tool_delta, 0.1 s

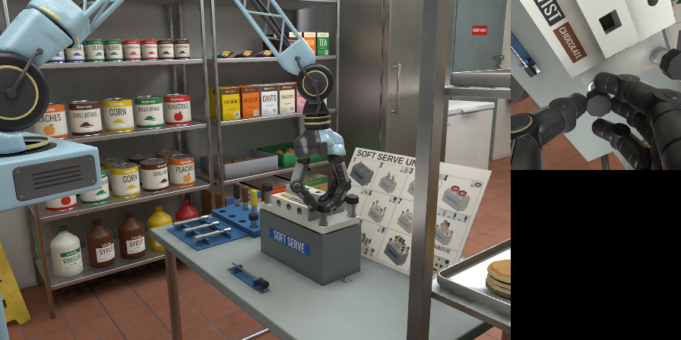R 145 325 1008, 5 100 -3, 100 -5 6, 24, tips 0 -21 175, 30 6 173, 0 26 178, -30 7 173. Base. Camera 527, -1 23 97, 100 3 0

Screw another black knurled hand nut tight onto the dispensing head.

R503504500501498543486t500523489i500501500m500477493r500500500 B500500500
